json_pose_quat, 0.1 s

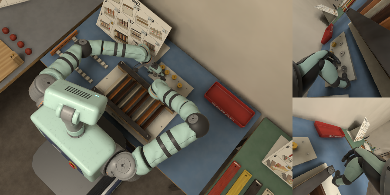R 458 -183 940, 0 0 -100, 38 -92 0, 20, tips 14 17 91, 14 61 91, 5 36 62. L 557 21 835, 0 0 -100, -38 92 0, 19, tips 13 -17 90, 14 -62 91, 6 -36 63. Base. Camera 6 -306 2305, 27 18 -95, 67 -74 5
{"right": {"position": [0.458, -0.183, 0.940], "rotation": [0.001, -0.981, -0.195, -0.001], "gripper": 0.020, "thumb": [0.014, 0.017, 0.091], "index": [0.014, 0.061, 0.091], "middle": [0.005, 0.036, 0.062]}, "left": {"position": [0.557, 0.021, 0.835], "rotation": [0.000, -0.194, 0.981, 0.000], "gripper": 0.019, "thumb": [0.013, -0.017, 0.090], "index": [0.014, -0.062, 0.091], "middle": [0.006, -0.036, 0.063]}, "base": [0.000, 0.000, 0.000]}

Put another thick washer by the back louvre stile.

{"right": {"thumb": [0.013, 0.016, 0.091]}, "left": {"position": [0.557, 0.021, 0.827], "rotation": [0.001, -0.194, 0.981, 0.000]}}
